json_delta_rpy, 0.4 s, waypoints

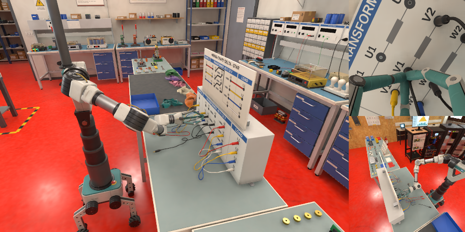R 764 -191 970, 100 -5 -3, -3 1 -100, 0, tips 0 -4 199, 6 0 198, -6 -1 197. Base. Camera 259 -1279 1619, 24 85 -48, 96 -28 -1

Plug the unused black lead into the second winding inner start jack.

{"arm": {"position": {"x": 3.9, "y": -2.3, "z": 0.8}, "rotation": {"roll": 0.1, "pitch": -0.1, "yaw": -0.3}, "thumb": {"thumb_x": 0.0, "thumb_y": -3.1, "thumb_z": -0.9}, "index": {"index_x": -2.1, "index_y": 2.0, "index_z": 0.0}, "middle": {"middle_x": 0.9, "middle_y": 3.0, "middle_z": 0.0}}, "base": {"forward": 0.3, "left": 0.0, "turn_left": 0.0}}
